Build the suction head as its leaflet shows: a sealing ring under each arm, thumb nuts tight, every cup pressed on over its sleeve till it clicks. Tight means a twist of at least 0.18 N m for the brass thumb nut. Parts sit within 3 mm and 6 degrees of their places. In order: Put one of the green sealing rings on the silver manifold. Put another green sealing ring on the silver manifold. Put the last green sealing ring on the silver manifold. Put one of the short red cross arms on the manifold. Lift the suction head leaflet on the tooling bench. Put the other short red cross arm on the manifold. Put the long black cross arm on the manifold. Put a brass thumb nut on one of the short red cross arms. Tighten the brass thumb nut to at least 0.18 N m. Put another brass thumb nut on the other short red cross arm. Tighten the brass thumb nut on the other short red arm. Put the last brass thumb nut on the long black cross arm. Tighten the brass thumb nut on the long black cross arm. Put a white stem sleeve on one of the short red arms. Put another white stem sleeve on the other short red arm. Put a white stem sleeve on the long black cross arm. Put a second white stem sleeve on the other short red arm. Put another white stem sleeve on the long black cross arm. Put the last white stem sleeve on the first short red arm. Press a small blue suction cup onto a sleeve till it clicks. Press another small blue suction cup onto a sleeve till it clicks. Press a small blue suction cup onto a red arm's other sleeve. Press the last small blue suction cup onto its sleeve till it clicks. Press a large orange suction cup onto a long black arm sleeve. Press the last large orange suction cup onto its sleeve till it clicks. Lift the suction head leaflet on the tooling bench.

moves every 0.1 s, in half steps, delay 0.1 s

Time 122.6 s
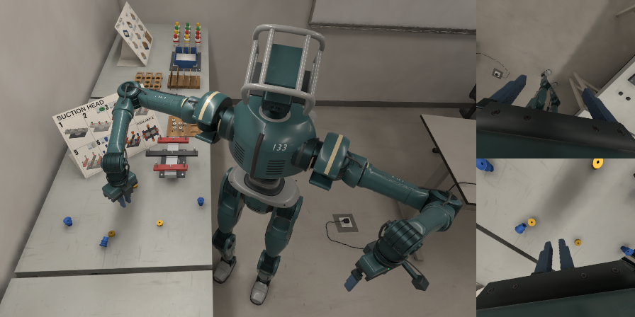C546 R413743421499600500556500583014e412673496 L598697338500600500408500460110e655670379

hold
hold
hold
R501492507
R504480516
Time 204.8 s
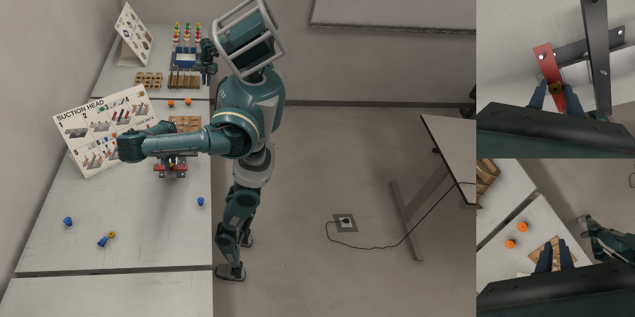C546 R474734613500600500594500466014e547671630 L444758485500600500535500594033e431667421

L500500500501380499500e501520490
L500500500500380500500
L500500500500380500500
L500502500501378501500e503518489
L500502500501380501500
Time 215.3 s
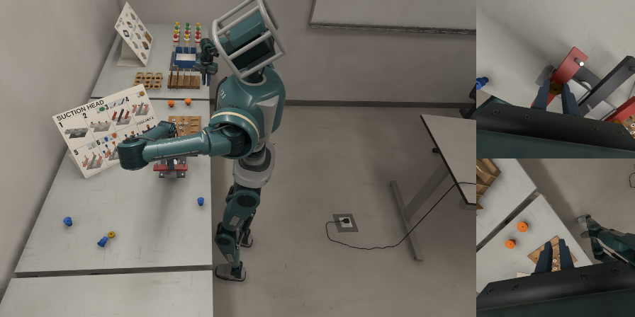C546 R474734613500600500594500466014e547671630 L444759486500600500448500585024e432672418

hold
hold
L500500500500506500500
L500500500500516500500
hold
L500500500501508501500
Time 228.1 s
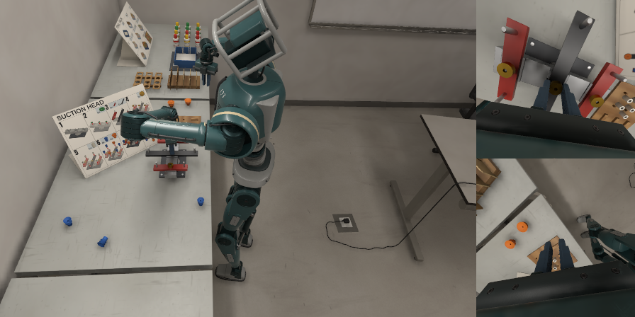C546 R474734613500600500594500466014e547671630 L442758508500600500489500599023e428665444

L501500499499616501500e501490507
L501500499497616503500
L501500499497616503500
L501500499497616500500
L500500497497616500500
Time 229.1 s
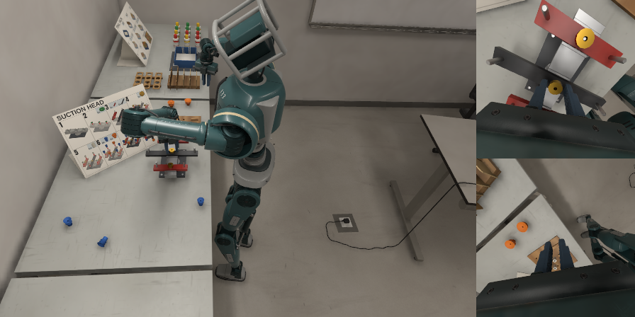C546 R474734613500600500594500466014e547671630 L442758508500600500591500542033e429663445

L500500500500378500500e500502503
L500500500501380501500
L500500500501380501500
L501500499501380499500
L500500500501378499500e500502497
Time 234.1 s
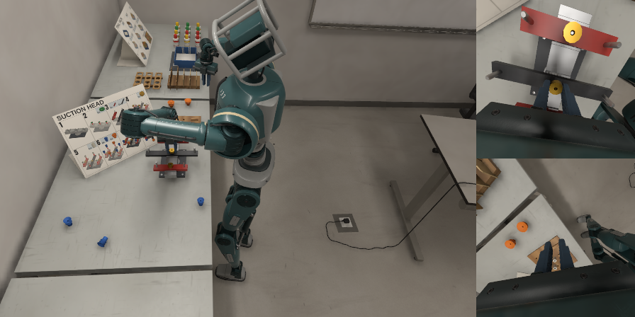C546 R474734613500600500594500466014e547671630 L442758508501600500600499503023e428664445

hold
hold
L500500500499450501510e500496503
L500500500499400501500
L500500500501382501500
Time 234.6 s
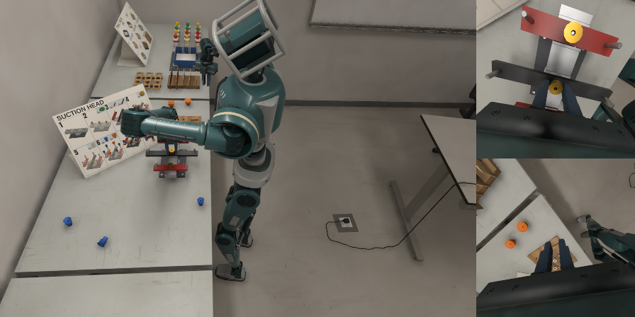C546 R474734613500600500594500466014e547671630 L442758507501600500599499511027e428663445

L500500500501380501500e500502500
L500500500500380500500
L501500501500380500500
L501500501501380499500
L500500500503380500500e500502497
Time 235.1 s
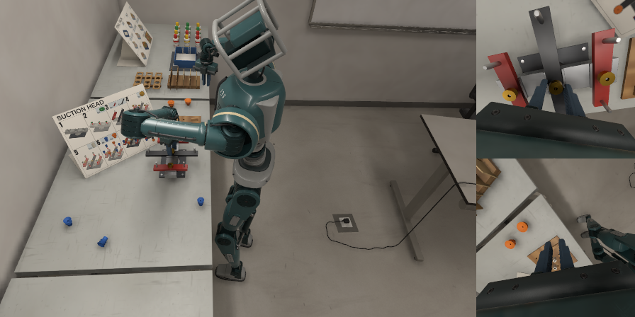C546 R474734613500600500594500466014e547671630 L442758508500600499524501597033e428665445

L500500500501380501500
L500500500500380500500
L499500501501380499500
L500500500503378500500e500504497
L500500500500380500500
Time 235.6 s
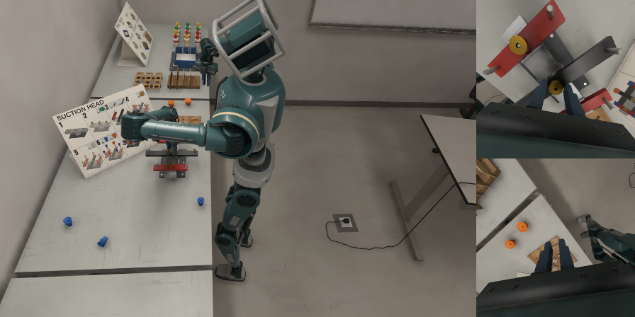C546 R474734613500600500594500466014e547671630 L442758508500600500431500573033e428666444

L501500501500380500500
L500502500500380500500
L499500501501380501500e500506500
L499500501501380501500
L500500500501380499500
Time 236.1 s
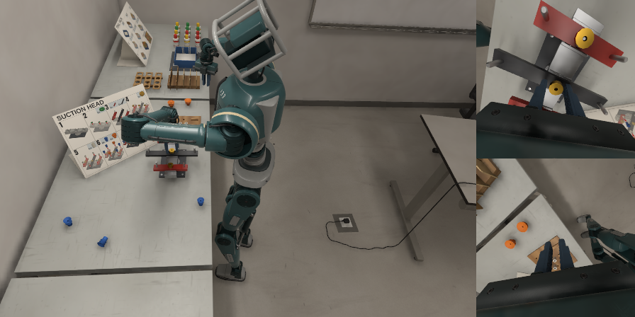C546 R474734613500600500594500466014e547671630 L442758508500600500405500470033e428668443

L499500499501380499500
L499500499500380500500e500506497
L500500500500380500500
L500500500501380501500
L499500499501380501500e500508494
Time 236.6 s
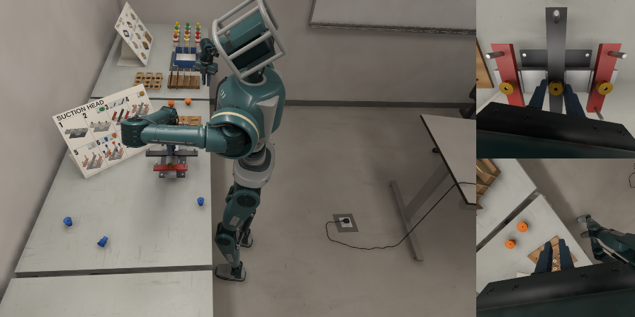C546 R474734613500600500594500466014e547671630 L442758508500600500495500400033e428671442

L500500500501380499500
L500500500501380499500
L500500497500396500481
L501500499500478500500e500496503
L500500500500568500500
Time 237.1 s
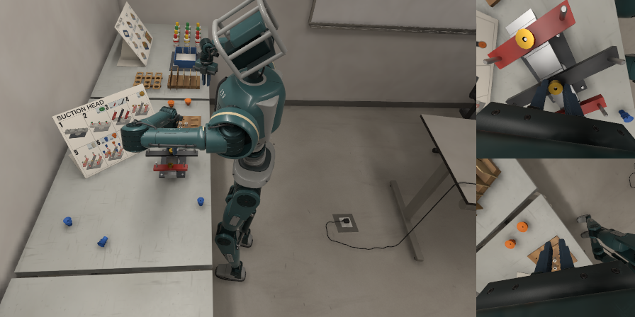C546 R474734613500600500594500466014e547671630 L442758508500600500581500441025e428674440

L501500501499614501500
L501500501499622501500
L501500501499620499500
L501500501497620500500e500488508
L503500500499622501500
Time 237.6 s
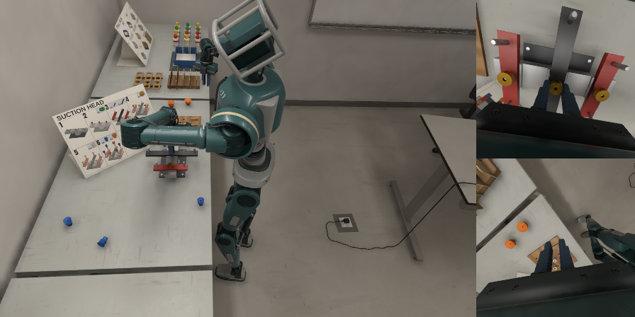C546 R474734613500600500594500466014e547671630 L441758508500600500492500400023e428671441

L503500500499620501500e500486508
L503500500499620501500
L503500500499620501500
L503500500497620500500
L503500500497622500500e500488506
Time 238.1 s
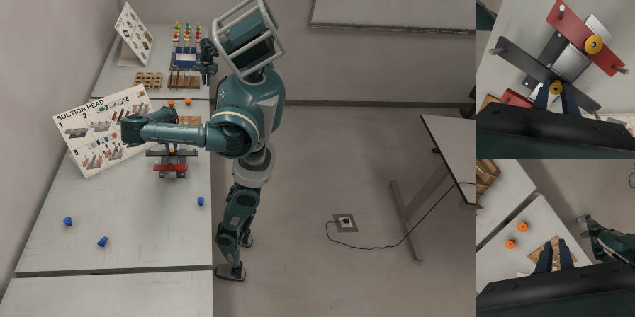C546 R474734613500600500594500466014e547671630 L442758508500600501407501463023e428669443

L503500497499622501500
L503500497499620501500
L503500497499620501500
L501500499499622501500e501486510
L501500499499622501500
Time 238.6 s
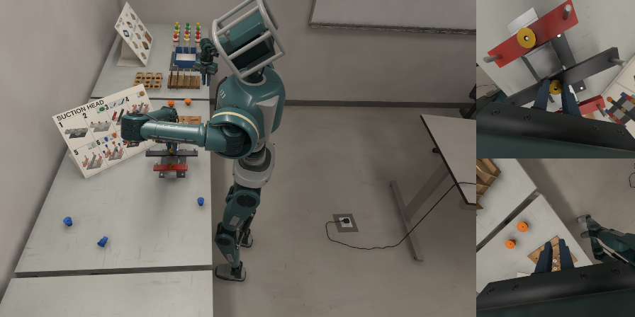C546 R474734613500600500594500466014e547671630 L442759508501600500426500568023e428667444

L500500497499620501500
L500500497499620501500
L500500497499620501500
L500500497499620501500e501488507
L499500499499620501500
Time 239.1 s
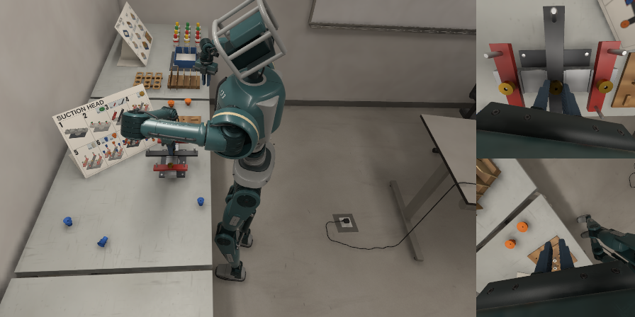C546 R474734613500600500594500466014e547671630 L442759508501600500528499596023e428665444

L499500499499620501500
L499500499499620501500
L499500499497620503500
L500500500499604504510
L500500500500522503500e500494503
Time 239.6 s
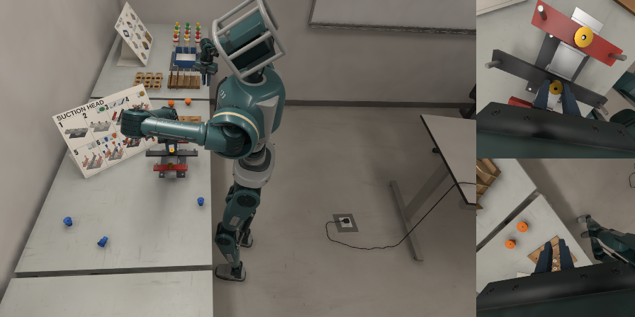C546 R474734613500600500594500466014e547671630 L442759508501600500598499519024e428664445

L500500500500434500500
L500500500500388500500
L500500500500380500500e500502500
L500500500500380500500
L501500501500380500500
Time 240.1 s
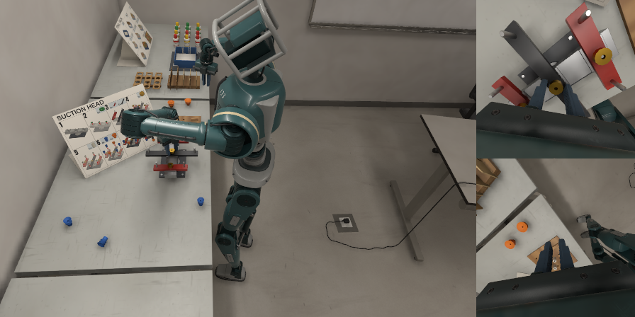C546 R474734613500600500594500466014e547671630 L442759507500600500564500577033e428664445

L501500501501380501500
L500500500501378501500e500502500
L500500500503380500500
L499500501501380499500
L499500501501378499500
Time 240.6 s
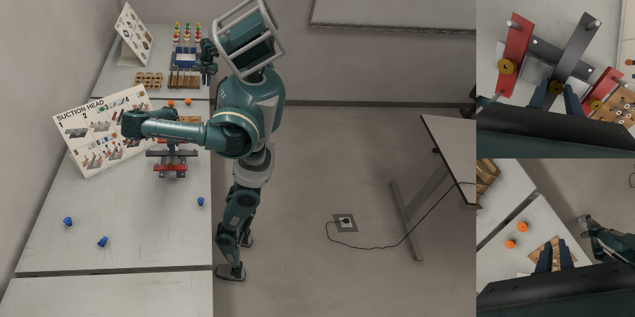C546 R474734613500600500594500466014e547671630 L442759508500600500460500592033e428665445

L500500500500380500500e500502500
L500500500501380501500
L501500501501380501500
L500500500501380499500
L499500501501380499500e500504497
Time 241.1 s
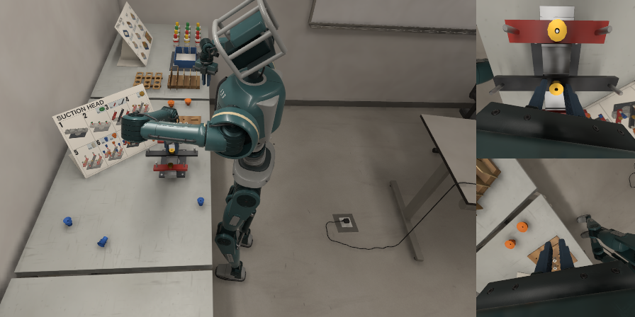C546 R474734613500600500594500466014e547671630 L442759508500600500400500504033e428667444

L499500501500380500500
L500500500500380500500
L500500500500380500500
L499500499500380500500
L499500499501378501500e500506497
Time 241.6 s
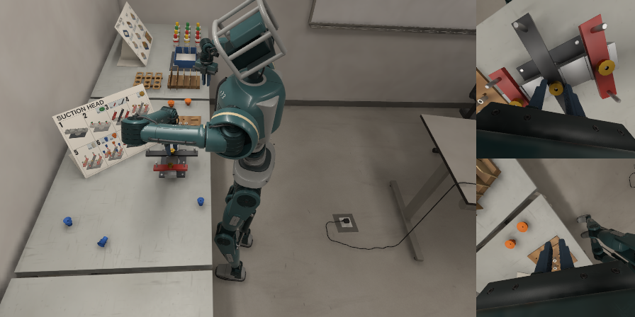C546 R474734613500600500594500466014e547671630 L442759508500600500452500412033e428670442

L499500499501378501500
L501500499501380499500
L500502500501380499500
L500500500500380500500e500510497
L500500500500388500500
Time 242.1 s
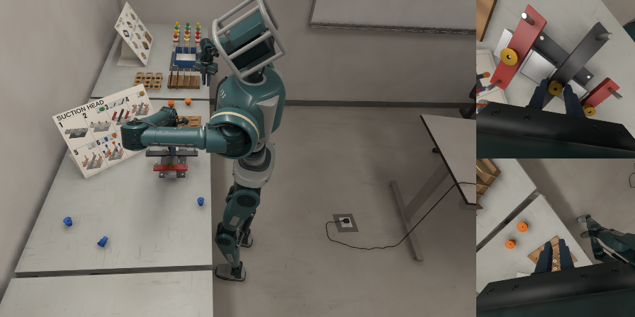C546 R474734613500600500594500466014e547671630 L442759508500600500558500418033e428673440

L500500500500428500500
hold
L500500500500496500500
hold
hold
L500500500500550500481
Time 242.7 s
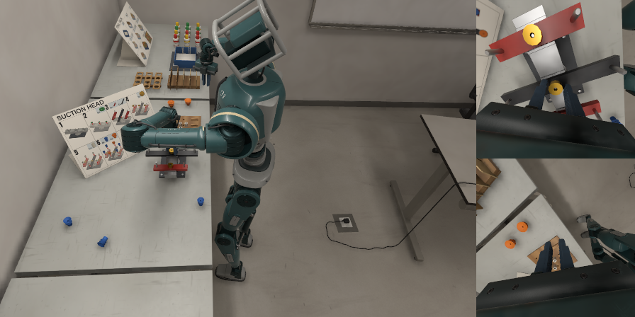C546 R474734613500600500594500466014e547671630 L442759508500600500587500450033e428674440

L500500500500600500500e500486508
L500500500500620500500
L500500500499620501500
L500500500499620501500
L501500501499620501500
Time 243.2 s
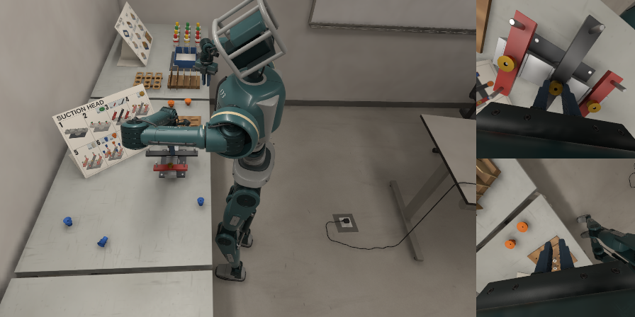C546 R474734613500600500594500466014e547671630 L442759508500600500525500403024e428672441

L501500501497620500500e500486508
L503500500497620500500
L503500500500620500500
L503500500500622500500e501488510
L503500500499622501500
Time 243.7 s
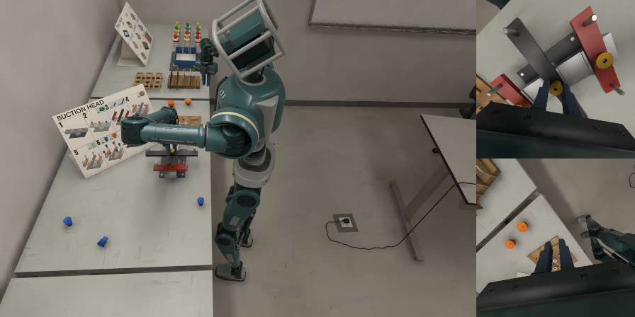C546 R474734613500600500594500466014e547671630 L442759508500600500424500435024e428669442

L503500500499620501500
L503500500499620501500
L503500500499620501500
L501500499497620500500e500488506
L501500499499622499500
